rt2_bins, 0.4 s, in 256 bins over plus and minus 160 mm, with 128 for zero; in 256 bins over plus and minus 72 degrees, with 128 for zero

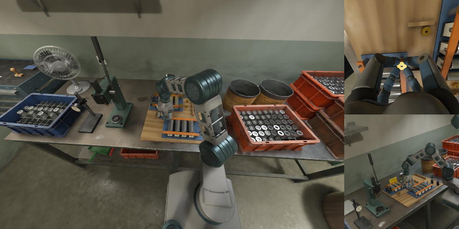R 527 253 899, 0 0 -100, 65 -76 0, 18, tips 0 -18 156, 19 0 157, 0 19 156, -18 0 157. Base. Head 4 50. Camera 17 170 1544, 64 5 -77, 8 -100 0

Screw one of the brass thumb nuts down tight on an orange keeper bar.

0 128 128 128 128 128 39 249 128 128 128 128 128 128 128 128 128 128 128 128 128 128 128 128 128
